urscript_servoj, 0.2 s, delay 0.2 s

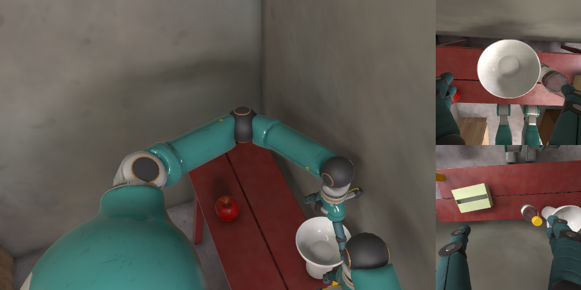R joints 121 71 -63 122 105 -97 -10, 439 -148 836, 0 0 -100, 0 100 0, 126, tips 0 -75 146, 12 74 147, -12 74 147. L joints 101 50 -55 100 -99 101 -20, 525 95 719, -2 -2 -100, 0 -100 2, 126, tips 0 93 133, 12 -92 135, -12 -92 135. Torso joints 267. Camera 142 -443 1800, 15 64 -75, 95 -31 -8
servoj([2.1112, 1.2417, -1.1081, 2.1217, 1.8272, -1.7006, -0.1761]) # right
rq_move(0) # right
set_thumb([0.000, -0.075, 0.146]) # right
set_index([0.012, 0.074, 0.147]) # right
set_middle([-0.012, 0.074, 0.147]) # right
servoj([1.7620, 0.8718, -0.9526, 1.7470, -1.7295, 1.7629, -0.3561]) # left
rq_move(0) # left
set_thumb([0.000, 0.093, 0.133]) # left
set_index([0.012, -0.092, 0.135]) # left
set_middle([-0.012, -0.092, 0.135]) # left
set_torso([0.267])

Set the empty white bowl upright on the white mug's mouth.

servoj([2.1108, 1.2428, -1.1078, 2.1215, 1.8272, -1.7004, -0.1773]) # right
servoj([1.8704, 1.0101, -0.9822, 1.8297, -1.5701, 1.7681, -0.3371]) # left
set_thumb([0.000, 0.094, 0.133]) # left
set_index([0.012, -0.092, 0.134]) # left
set_middle([-0.012, -0.092, 0.134]) # left
